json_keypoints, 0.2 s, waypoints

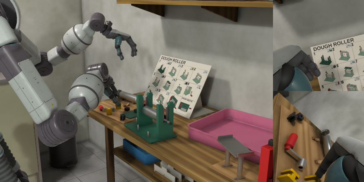R 599 54 876, 47 -11 -87, 33 94 6, 3, tips 21 41 153, 24 73 155, 9 54 86. L 721 205 1099, 21 -28 -94, -93 -36 -10, 72, tips 21 -12 153, 29 -104 154, 6 -105 154. Camera 60 -1564 1433, 36 89 -28, 93 -38 -1
{"right": {"points": [542.1, 67.6, 981.1, 595.1, 43.4, 875.5, 602.6, 64.7, 876.8], "thumb": [21.1, 40.6, 153.0], "index": [24.1, 73.1, 154.7], "middle": [8.5, 54.0, 85.9]}, "left": {"points": [695.8, 237.9, 1211.2, 678.2, 188.4, 1093.9, 763.6, 221.4, 1103.3], "thumb": [20.9, -11.9, 152.8], "index": [29.4, -103.8, 154.2], "middle": [5.6, -104.8, 154.1]}}

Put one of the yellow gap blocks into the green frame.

{"right": {"points": [548.3, 37.4, 1022.8, 603.3, 18.3, 917.4, 608.5, 37.6, 918.6], "thumb": [22.6, 51.8, 149.7], "index": [25.9, 62.2, 151.0], "middle": [8.5, 54.1, 82.5]}, "left": {"points": [695.9, 237.6, 1210.8, 678.2, 188.2, 1093.5, 763.6, 221.1, 1102.8], "thumb": [21.0, -12.2, 152.8], "index": [29.3, -103.4, 154.2], "middle": [5.7, -105.0, 154.1]}}
